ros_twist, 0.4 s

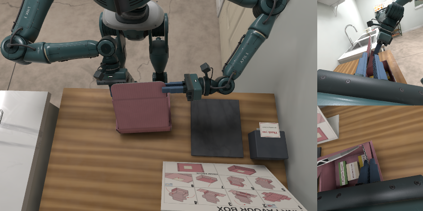R 445 -13 148, 67 6 -74, 3 -100 -6, 2. L 425 179 233, 8 -100 0, -82 -7 -57, 15. Base. Camera 724 186 920, -32 -4 -95, -5 100 -3

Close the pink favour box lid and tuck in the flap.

right_twist: {linear: {x: 0.000, y: 0.000, z: 0.000}, angular: {x: 0.00, y: 0.00, z: 0.00}}
right_gripper: {position: 0.005}
left_twist: {linear: {x: 0.001, y: 0.000, z: 0.000}, angular: {x: 0.00, y: 0.00, z: 0.00}}
left_gripper: {position: 0.011}
cmd_vel: {linear: {x: 0.000, y: 0.000}, angular: {z: 0.000}}
